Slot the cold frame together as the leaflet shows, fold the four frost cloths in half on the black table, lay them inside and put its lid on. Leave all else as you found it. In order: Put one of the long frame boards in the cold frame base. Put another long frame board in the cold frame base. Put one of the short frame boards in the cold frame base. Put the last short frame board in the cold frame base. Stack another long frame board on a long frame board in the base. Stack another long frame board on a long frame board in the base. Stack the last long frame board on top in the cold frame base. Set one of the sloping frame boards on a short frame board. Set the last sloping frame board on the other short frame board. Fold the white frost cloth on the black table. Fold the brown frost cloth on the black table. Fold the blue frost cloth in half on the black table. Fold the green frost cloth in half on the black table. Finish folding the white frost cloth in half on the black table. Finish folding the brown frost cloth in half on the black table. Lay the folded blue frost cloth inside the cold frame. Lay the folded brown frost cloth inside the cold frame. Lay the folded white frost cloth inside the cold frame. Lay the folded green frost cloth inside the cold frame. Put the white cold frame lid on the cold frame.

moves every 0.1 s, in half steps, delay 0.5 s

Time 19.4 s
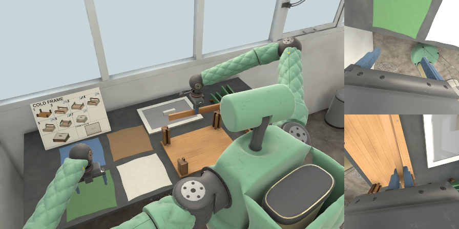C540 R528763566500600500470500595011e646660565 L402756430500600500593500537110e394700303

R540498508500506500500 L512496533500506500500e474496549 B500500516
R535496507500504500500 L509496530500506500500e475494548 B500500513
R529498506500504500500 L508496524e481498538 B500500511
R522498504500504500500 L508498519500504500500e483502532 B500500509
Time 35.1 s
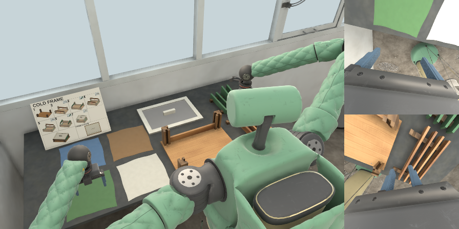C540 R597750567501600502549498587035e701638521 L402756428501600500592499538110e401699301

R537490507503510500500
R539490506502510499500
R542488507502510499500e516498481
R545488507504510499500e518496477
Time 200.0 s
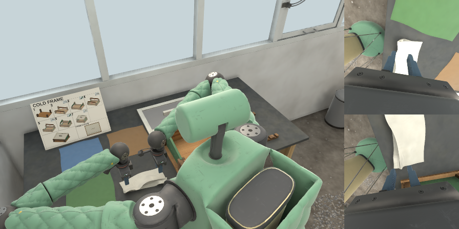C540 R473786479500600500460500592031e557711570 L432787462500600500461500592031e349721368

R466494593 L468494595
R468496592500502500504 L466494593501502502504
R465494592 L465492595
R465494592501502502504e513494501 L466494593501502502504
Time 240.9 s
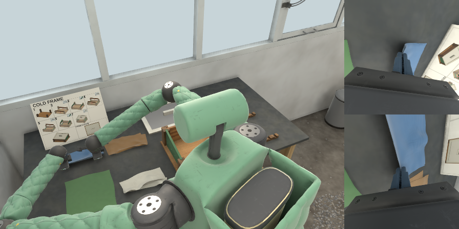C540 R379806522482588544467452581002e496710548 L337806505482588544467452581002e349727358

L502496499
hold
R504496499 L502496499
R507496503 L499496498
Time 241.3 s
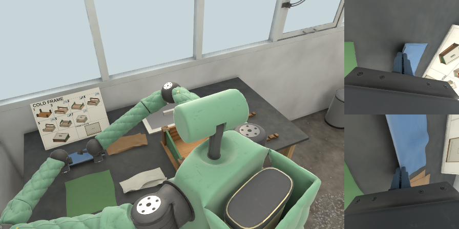C540 R380807521481586547467450580002e496711548 L338807504481587546467450580002e349728356

hold
hold
hold
R504496499500502500518 L500496497500500500518
R504494499500502500521 L500494497500500500521
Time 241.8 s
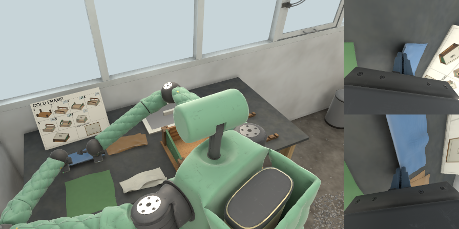C540 R380807521481586546467450580002e496711548 L338807504481587546467450580002e349728355

R506486495e490500493 L503486493
R509478491500500500521e491494494 L506476491501500502518
R508468487499500498500e491492494 L509466489498500501500
R508464487496500498500e496492498 L508462487494500499500
R506462491489500495500 L507462490489500495500
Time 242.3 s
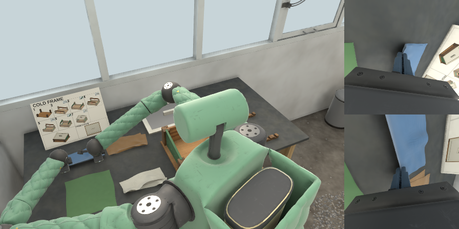C540 R380807521481587546468450580008e496711548 L338807504482587546467450580010e349728355

R506470495484500495500 L505470494485500493500
R504476499480500492500 L504474499481500491500
R503480500479500491500 L504480502479500491503e498484551
R501482502479500491500 L501480502479500491500e498486556
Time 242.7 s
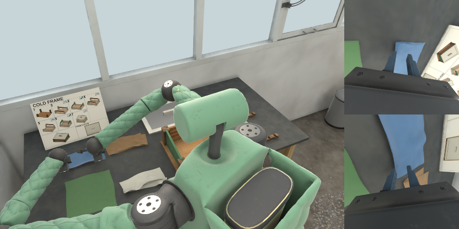C540 R381802519482587546467451581029e496708548 L338802502481587546468451581028e349726353

R503480500479500491500 L501480502479500491500e500490554
R503480500480500492500 L502482499477500492500e501492556
R501478502480500492500 L503478500477500492500
R503480500480500492500 L503480500480500492500
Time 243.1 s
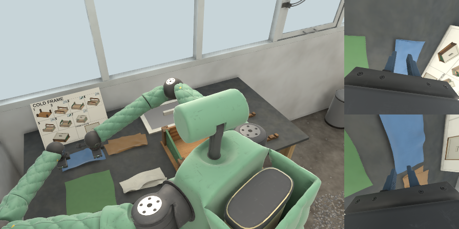C540 R381797518486593533465464586029e499706550 L339797501487593534465464586028e348721358

R503480500479500491500 L503478500480500492500
R503482500479500491500 L503480500480500492500
R503484500481500491500 L501480502481500491500
R503486500486500495500 L503484500485500493500
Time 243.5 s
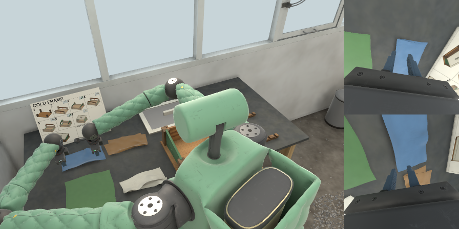C540 R381793518492598519463479591029e501707551 L338794501493598519463480591031e348717366

R502488499490500497500 L503488500490500497500
R502490499 L503492498494498499500
hold
hold
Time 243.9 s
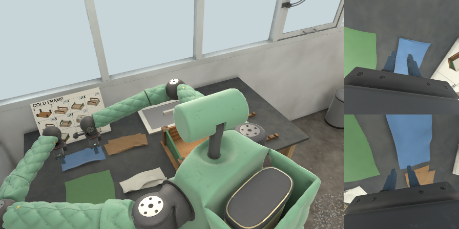C540 R381790519499600504463495593029e502709552 L338790502498600505463495593031e348715373

hold
hold
hold
L504498502
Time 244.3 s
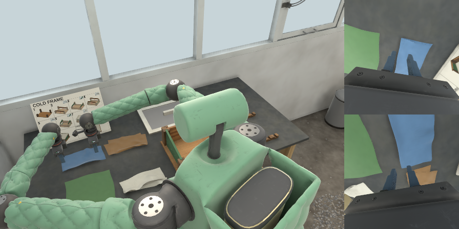C540 R381789519500600500463500593029e502710552 L338789501500600500462500592031e349714376

hold
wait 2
R508498487500500500503e486506491 L507496490
R514498475500500500505e490506493 L514496475500502500503
R520496456e494506495 L521496458
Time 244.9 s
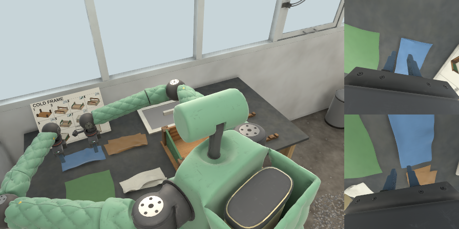C540 R381789519500600500463500593029e502710552 L339789502500600500462500592031e349714376

R527496441500502500509e494510495 L527496441500502500505
R534496424e490510493 L533496427500502500500
R538496413500502500504e490508493 L536496417500502500504
R542498408500502500500e485514489 L540496412500502500500
R542498411499502498504e485514489 L540496412500504500505
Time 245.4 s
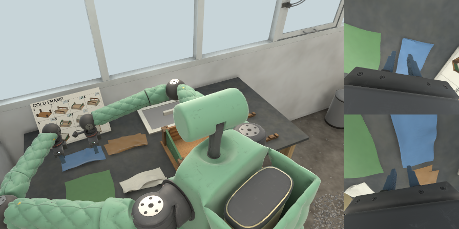C540 R382789516500600500463500593034e502709552 L340789499500600500463500593034e348714371

R540498409497504500500e481510487 L540496412
R540498409497504500503 L540500412497504500503
R538504413500502500500 L538504416
R537514419500502500500 L535516423499502498500
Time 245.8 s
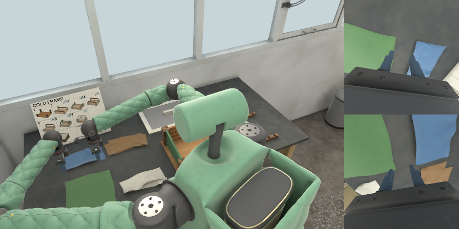C540 R389789499500600501464499593043e502709552 L346789483500600501464499593042e347713355

R529530435 L529534437e508510457
R522546455 L520548459e505514476
R514560475 L512560479e503522500
R509564491499500498503 L505562494500502500503e501526514
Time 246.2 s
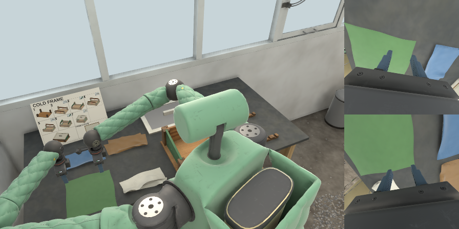C540 R396789483500600500466500594050e500709551 L353789467499600500466499594050e348712342

R504556499 L503554500
R503548498 L504544499
R502530499 L503526498
R502520499 L503516498
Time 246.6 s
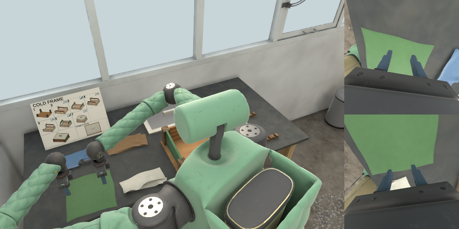C540 R402797468500600500467500594050e497716547 L359797453500600500467500594050e349714330

R503510500 L503510500
R503508500 L503508500
R503504500e494504495
R503502500501500502497 L503502500500500500497
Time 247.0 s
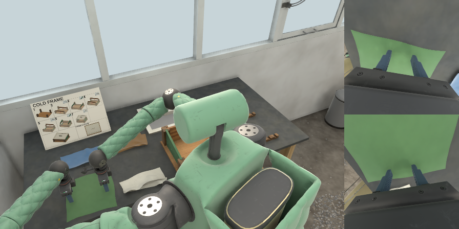C540 R402808468501600500467501594053e496723546 L359809453500600500468500595053e350718331

hold
hold
hold
hold
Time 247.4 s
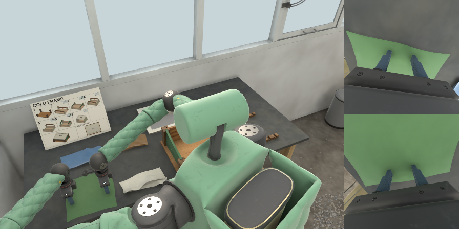C540 R402811467501600500467500594053e496723546 L359811453500600500468500595053e350719332

R503502500500500500490 L503502500500500500490
hold
R503502500500500500497 L503502500500500500496
hold
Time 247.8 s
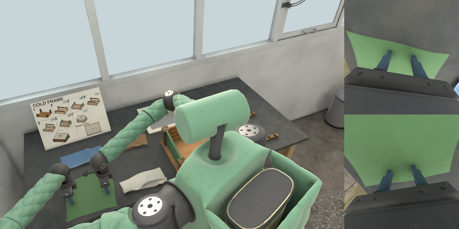C540 R402811467500600500467500594051e496723546 L359811453500600500468500595051e350719332

hold
hold
R504502499500500500490 L503502500500500500490
R504502499500500500490 L503502500500500500490
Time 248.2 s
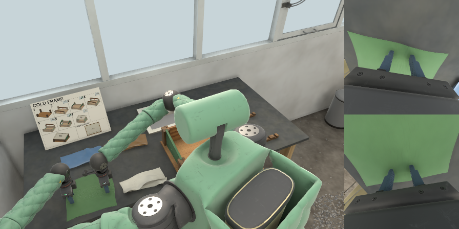C540 R402811468500600500467500594040e496723546 L359811453500600500468500595040e350719332

R503502500500500500495 L503502500500500500494
hold
hold
hold
